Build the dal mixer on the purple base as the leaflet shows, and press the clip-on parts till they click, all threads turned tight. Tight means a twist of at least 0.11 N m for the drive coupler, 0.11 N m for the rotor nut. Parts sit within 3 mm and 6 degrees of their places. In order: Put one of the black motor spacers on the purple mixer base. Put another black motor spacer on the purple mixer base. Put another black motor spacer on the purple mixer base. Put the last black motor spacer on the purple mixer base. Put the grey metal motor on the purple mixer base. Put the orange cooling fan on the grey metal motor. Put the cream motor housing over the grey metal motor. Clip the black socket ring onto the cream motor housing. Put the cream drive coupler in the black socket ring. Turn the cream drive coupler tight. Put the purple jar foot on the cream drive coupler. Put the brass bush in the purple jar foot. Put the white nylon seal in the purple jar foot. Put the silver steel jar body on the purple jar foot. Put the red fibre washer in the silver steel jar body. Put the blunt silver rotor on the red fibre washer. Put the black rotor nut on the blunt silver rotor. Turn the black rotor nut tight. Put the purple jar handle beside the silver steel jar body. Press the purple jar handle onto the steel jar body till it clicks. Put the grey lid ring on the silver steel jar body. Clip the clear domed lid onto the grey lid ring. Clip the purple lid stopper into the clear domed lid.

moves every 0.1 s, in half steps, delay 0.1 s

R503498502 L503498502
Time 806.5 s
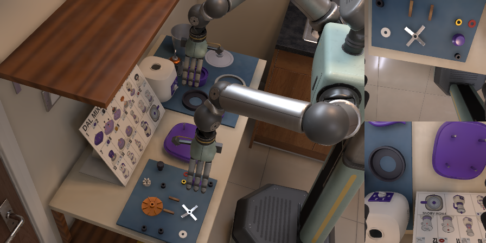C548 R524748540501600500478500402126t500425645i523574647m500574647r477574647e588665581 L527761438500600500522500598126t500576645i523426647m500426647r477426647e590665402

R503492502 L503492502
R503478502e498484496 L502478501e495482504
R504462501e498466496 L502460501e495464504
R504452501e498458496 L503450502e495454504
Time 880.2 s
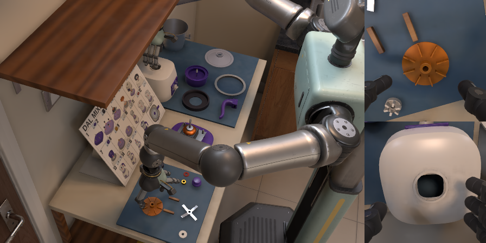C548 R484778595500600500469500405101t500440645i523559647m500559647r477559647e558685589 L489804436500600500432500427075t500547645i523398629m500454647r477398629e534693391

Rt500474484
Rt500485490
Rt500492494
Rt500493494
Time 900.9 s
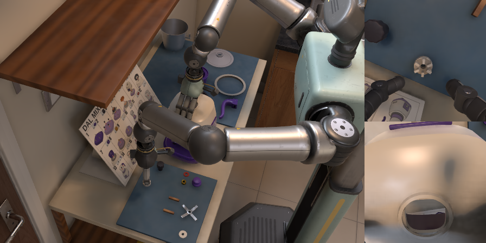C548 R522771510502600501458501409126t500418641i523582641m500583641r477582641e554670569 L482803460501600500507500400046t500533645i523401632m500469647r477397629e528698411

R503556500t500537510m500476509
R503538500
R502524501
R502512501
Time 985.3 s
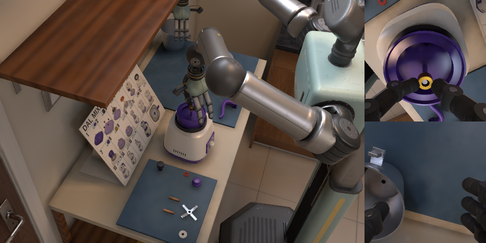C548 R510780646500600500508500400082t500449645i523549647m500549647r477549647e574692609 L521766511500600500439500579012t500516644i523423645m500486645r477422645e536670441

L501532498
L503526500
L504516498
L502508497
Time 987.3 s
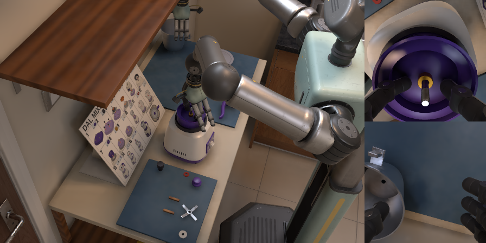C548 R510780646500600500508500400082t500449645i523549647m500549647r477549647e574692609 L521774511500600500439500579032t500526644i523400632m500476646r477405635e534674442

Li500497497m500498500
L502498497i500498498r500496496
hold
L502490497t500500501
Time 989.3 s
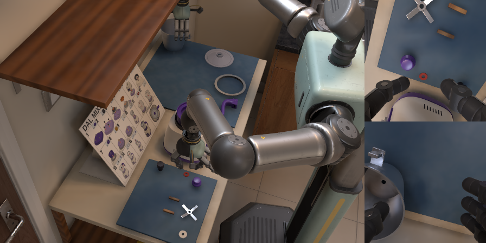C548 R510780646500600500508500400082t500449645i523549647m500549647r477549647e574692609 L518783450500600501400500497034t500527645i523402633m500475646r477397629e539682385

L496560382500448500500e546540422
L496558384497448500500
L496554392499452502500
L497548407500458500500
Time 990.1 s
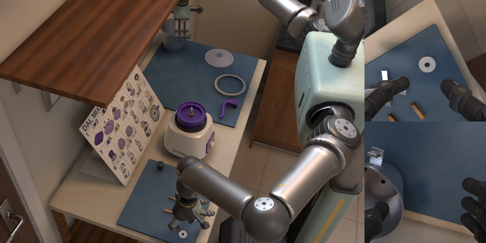C548 R510780645500600500508500400082t500449645i523549647m500549647r477549647e574692608 L517804410500600500420500439034t500527645i523402633m500475646r477397629e557697359

L502498501
L501498498500500500500
L501504498
L502510501
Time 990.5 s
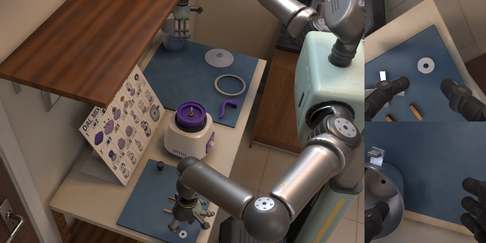C548 R510780646500600500508500400082t500449645i523549647m500549647r477549647e574692608 L517804410500600500421500439034t500527645i523402633m500475646r477397629e557698359

L502524501e490518507
L500542503e489532505
L500548503e488534506
L502544501e487528508
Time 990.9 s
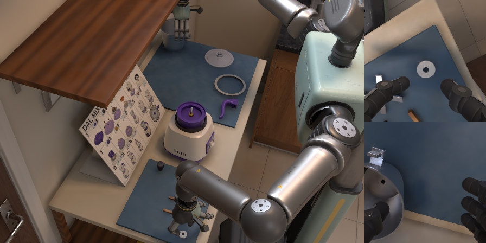C548 R510780646500600500508500400082t500449645i523549647m500549647r477549647e574692608 L517809410500600500421500439034t500527645i523402633m500475646r477397629e556701359

L502530501
L501516498
L503506500
L503502500
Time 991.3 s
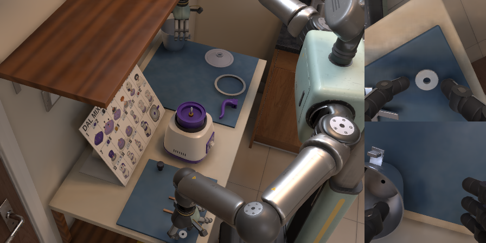C548 R510780646500600500508500400082t500449645i523549647m500549647r477549647e574692609 L516816411500600500421500439034t500527645i523402633m500475646r477397629e554705361

hold
Lm500500501
hold
Lt500496500m500503501
L503500500t500494500m500505500
Lm500505500
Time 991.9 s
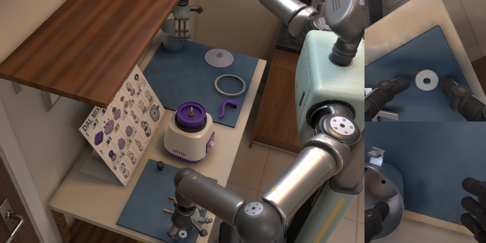C548 R510780646500600500508500400082t500449645i523549647m500549647r477549647e574692608 L517816411500600500421500439034t500527645i523402633m500475647r477397629e554706361

L501500498t500494500m500506500
Lt500494500m500506500
Lt500494500m500506500
Lt500494500m500506500
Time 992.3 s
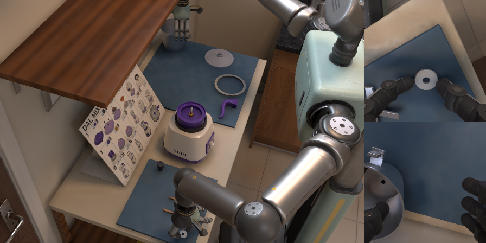C548 R510780646500600500508500400082t500449645i523549647m500549647r477549647e574692608 L516816411500600500421500439023t500520645i523402633m500479647r477397629e554705361

Lt500494500m500506500
Lt500498499m500503499
L501500496t500496498i500496497m500508497r500502502
Lt500496498i500499500m500510496r500505504
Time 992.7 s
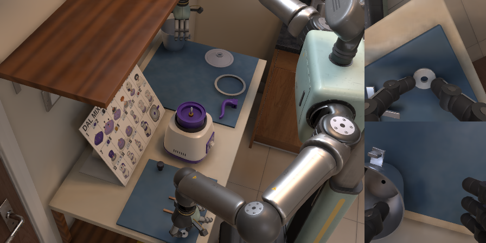C548 R510780646500600500508500400082t500449645i523549647m500549647r477549647e574692609 L517816411500600500421500439016t500515645i523402633m500482648r477397629e554705361

Lt500496498i500502502r500506505
L503500500t500495498i500506504m500508497r500506505
Li500507505r500506505
Li500507505r500507505
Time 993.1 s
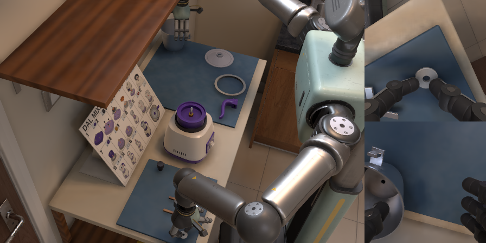C548 R510780646500600500508500400082t500449645i523549647m500549647r477549647e574692609 L516816411500600500421500439010t500514644i523405636m500486646r477404634e554705361

Li500507504r500507504
Li500507504r500507504
Rt500504500i500497500m500497500r500497500 L503494500i500507504r500507504
Rt500508500i500493500m500493500r500494500 L503482500i500507504r500507504
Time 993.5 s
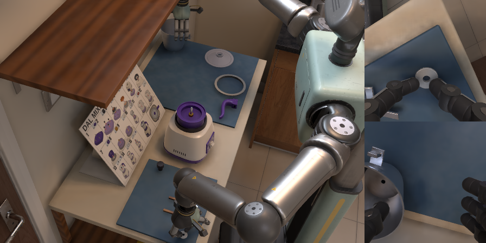C548 R510780646500600500508500400082t500449645i523549647m500549647r477549647e574692609 L517816411500600500421500439010t500514644i523414641m500486646r477412640e554705360

Rt500511500i500490500m500490500r500490500 L501462506i500507504r500507504
Rt500510500i500489500m500489500r500489500 L503440520i500505502r500506503
Ri500489500m500488500r500488500 L504428547r500505503
Rt500506500i500488500m500488500r500488500 L505430580
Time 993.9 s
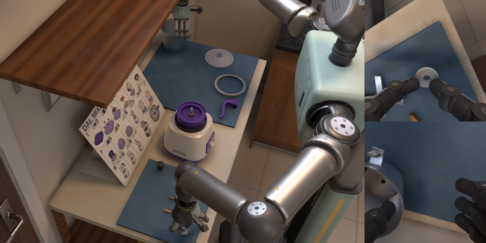C548 R510780646500600500508500400062t500459645i523539647m500538647r477539647e574692609 L517807414500600500421500439010t500514644i523421645m500486646r477420644e554701361

Rt500507500i500488500m500488500r500488500 L505434599e446466559
Rt500510500i500488500m500489500r500489500 L505436607e441450576
Rt500511500i500495500m500495500r500494500 L504436606i500501501e445442584
Rt500505500i500499500m500499500r500499500 L506436602e453446587
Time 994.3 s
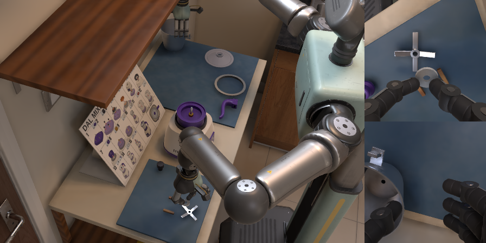C548 R510780646500600500508500400043t500465645i523526647m500526647r477526647e574692609 L517794433500600500421500439010t500514644i523421645m500486646r477422645e545694371

Rt500508498i500495499m500495499r500494499 L507434603e462438588
Rt500502500i500498500m500498500r500498500 L507436603501500498500e468442593
Rt500505500i500498500 L506436605e476446593
Rt500510498i500496499m500496499r500496499 L506436605e485440597
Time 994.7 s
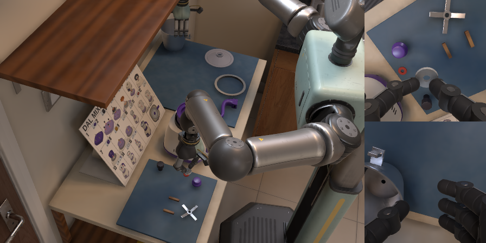C548 R510780646500600500508500400031t500473645i523522646m500522646r477521647e574692609 L518780455500600500421500439010t500514644i523422645m500486646r477422645e537681390

Rt500501500i500499500m500500501r500501500 L505440604e491448599
Rt500501500i500501500m500501500r500501500 L506444609e491464602
L506452612e493478603
Rt500499500m500501500 L506456609e504472608
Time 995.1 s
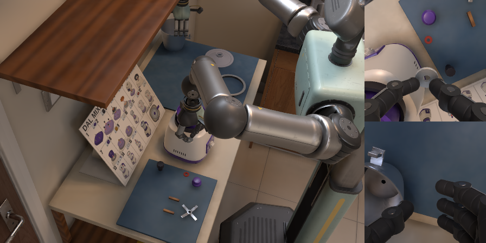C548 R510780646500600500508500400026t500477644i523521646m500521647r477521646e574692609 L518767480500600500421500439010t500514644i523422645m500486646r477422645e535670412

L507464611e516466612
L505474607e517480608
L505484587e512498590
L504494557
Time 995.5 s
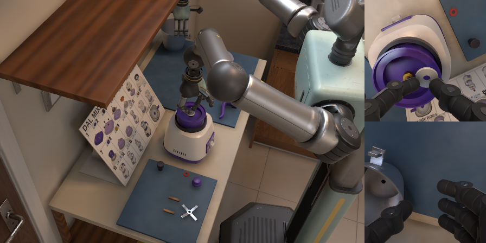C548 R510780646500600500508500400028t500476645i523522646m500522647r477522647e574691609 L519759507500600500421500439010t500514644i523422645m500486646r477422645e538664439

L503500527
L503500507
L502500497
hold
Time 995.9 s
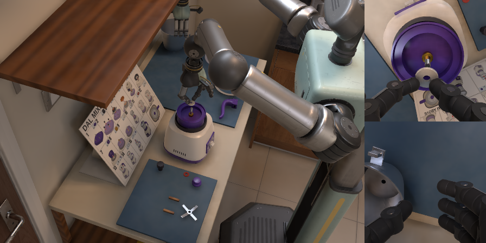C548 R510780646500600500508500400028t500476645i523522646m500522647r477522647e574691609 L519759513500600500421500439010t500514644i523422645m500486646r477422645e538665443

hold
hold
hold
R504498498
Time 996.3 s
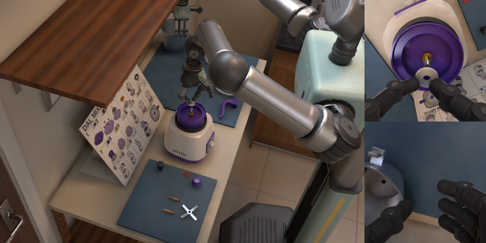C548 R510780646500600500508500400028t500476645i523522646m500522647r477522647e574691609 L519759513500600500421500439010t500514644i523422645m500486646r477422646e538665443

R504498498
hold
hold
L502502497
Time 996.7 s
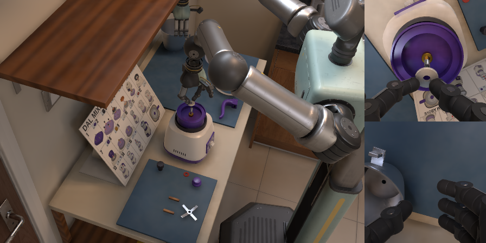C548 R510780646500600500508500400028t500476645i523522646m500522647r477522647e574692609 L519759513500600500421500439010t500514644i523422645m500486646r477422645e538665443

L503506495
L506512492
L507516490
L506518492
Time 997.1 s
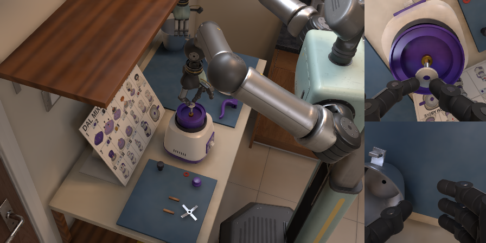C548 R510780646500600500508500400028t500476645i523522646m500522647r477522647e574692609 L520762512500600500421500439010t500514644i523422645m500486646r477422646e537666442

L503516495
L502512497
L502508497
hold
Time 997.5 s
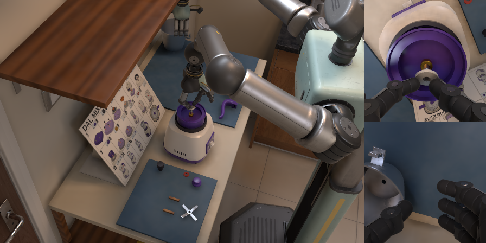C548 R510780646500600500508500400028t500476645i523522646m500522647r477522647e574692609 L520764511500600500421500439010t500514644i523422645m500486645r477422645e536668442

L502504497
hold
hold
L502506497
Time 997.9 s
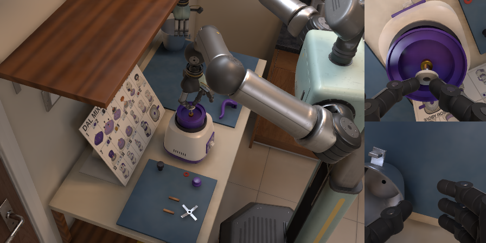C548 R510780646500600500508500400028t500476645i523522646m500522647r477522647e574692609 L520764511500600500421500439010t500513644i523422645m500486645r477422645e536668442

L502512497
L502514497
L503518495
L503522495
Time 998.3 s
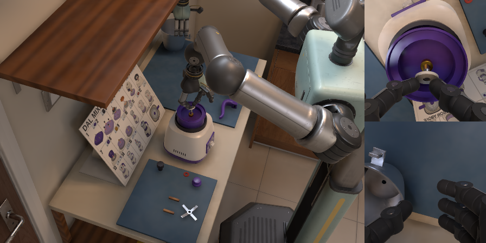C548 R510780646500600500508500400028t500476645i523522646m500522647r477522647e574692608 L520765512499600500421500439010t500514644i523422645m500486645r477422646e536668442

L503526495
L503530495
L503532495
L506536492
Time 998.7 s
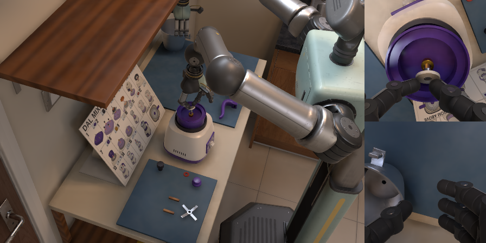C548 R510780646500600500508500400028t500476645i523522646m500522647r477522647e573692608 L520767512499600501421500439003t500511642i523422645m500490643r477422646e536670443

L507530490
L511528488
R506494495 L509512491m500502500
L508508496i500499499r500499499
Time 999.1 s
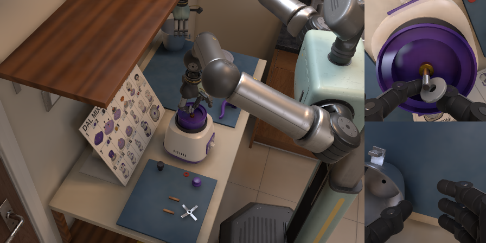C548 R510780646500600500508500400028t500476645i523522646m500522647r477522647e574692609 L520771511500600500421500439000t500510642i523422645m500493643r477422646e535672443

L507510497r500500499
L505512496r500499499
L505514496
L505516493t500497499
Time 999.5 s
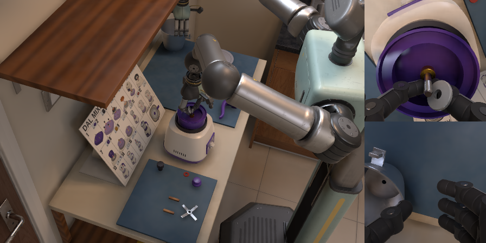C548 R510780646500600500508500400028t500476645i523522646m500522647r477522647e574692609 L520773512500600500421500439000t500511643i523422645m500495641r477422645e534673443

L505520493i500501500r500501500
L506524492t500497500
L507528493
L507532493
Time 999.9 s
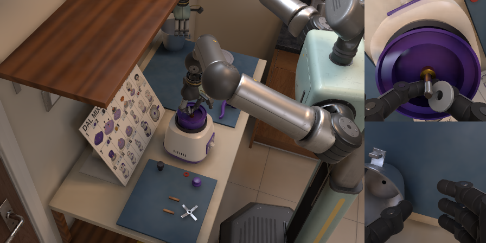C548 R510780646500600500508500400028t500476645i523522646m500522647r477522647e574692609 L520773511499600501421500439000t500510642i523423645m500496640r477423645e534673443

L501500498500500500500
L502498497
L502502497501500498500m500499502
Lt500497499
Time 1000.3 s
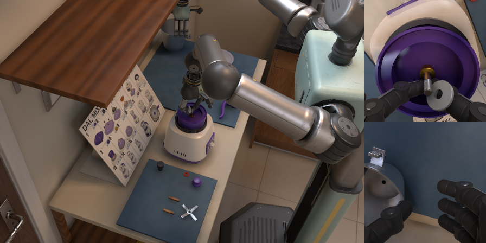C548 R510781646500600500508500400028t500476645i523522646m500522647r477522647e574692608 L520773512499600501421500439000t500510643i523423645m500495642r477423645e534673443

Lm500500501
hold
Lm500500501
hold
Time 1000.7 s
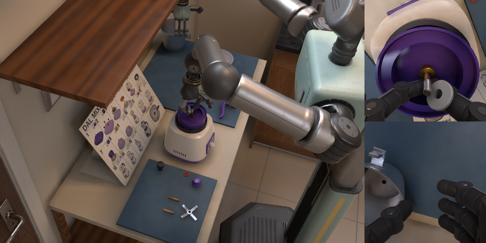C548 R510780646500600500508500400028t500476645i523522646m500522647r477522647e574692609 L520773511499600501421500439000t500510643i523423645m500495642r477423645e534673442

L502498497
hold
Lt500497499m500501501
hold
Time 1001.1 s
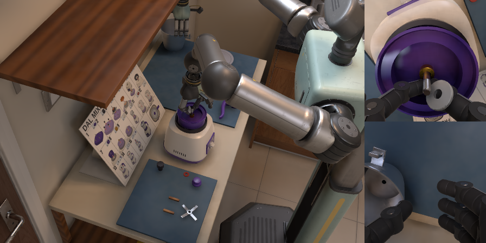C548 R510780646500600500508500400028t500476645i523522646m500522647r477522647e574692609 L520772511500600501421500439000t500509643i523423645m500495643r477423645e534673442

L502498497t500497499
Lm500501500
Lt500497499
hold
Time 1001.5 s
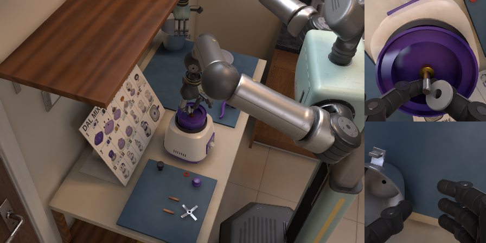C548 R510780646500600500508500400028t500476645i523522646m500522647r477522647e574692609 L520772511500600501421500439000t500508643i523423645m500496643r477423645e534673442

Lt500499500
L505502496t500501500m500499500
L507504497t500502500m500498500
Lt500503500m500497501
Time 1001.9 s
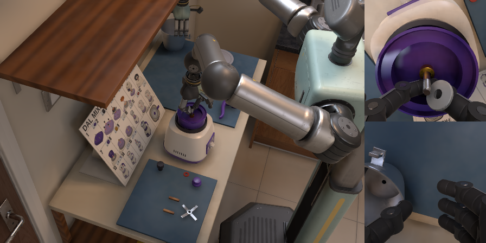C548 R510780646500600500508500400028t500476645i523522646m500522647r477522647e574691609 L520772511500600501421500439000t500509643i523423645m500496642r477423645e534673442

L505504496498502499500t500503500m500495501
Lt500504500
L503502495500500500500t500506500i500497499m500491502r500497499
Lt500511501i500490495m500485504r500490495
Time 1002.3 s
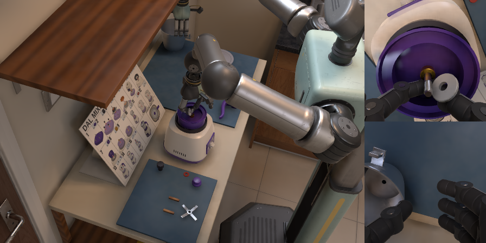C548 R510780646500600500508500400028t500476645i523522646m500522647r477522647e574691609 L520773511500600500421500439000t500512643i523423645m500495641r477423645e534673443

Lt500511501i500486493m500482505r500486493
Lt500507501i500486492m500481506r500483490
Lt500502501i500488492m500491503r500486490
L500496500i500489492m500500501r500489492
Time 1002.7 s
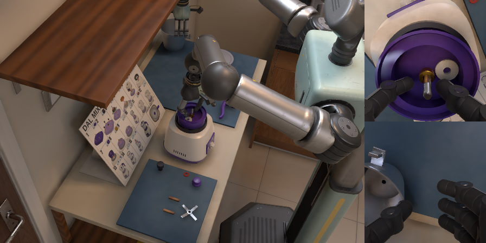C548 R510780646500600500508500400028t500476645i523522646m500522647r477522647e574692609 L520773511500600500421500439028t500522644i523407636m500476647r477405635e534673443

L500494500i500491493m500504500
L500494500r500496497
L497496500
L496496502t500499500m500502499
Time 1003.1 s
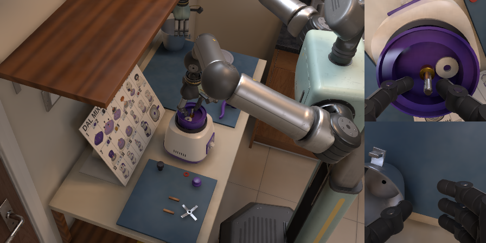C548 R510780646500600500508500400028t500476645i523522646m500522647r477522647e574692609 L520772512500600500421500439024t500521645i523398630m500480647r477398629e534673443

L496498502
L499498502m500501500
L499498502
L496496502
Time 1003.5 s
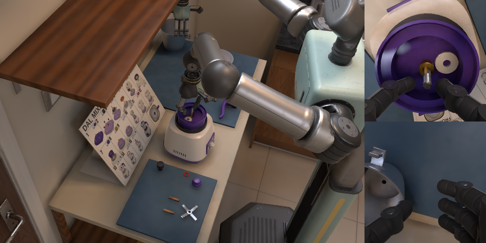C548 R510780646500600500508500400028t500476645i523522646m500522647r477522647e574692609 L519772513500600500421500439022t500521644i523398629m500481647r477397629e534673444

L496498502
L499498502
L499498502
L496494502
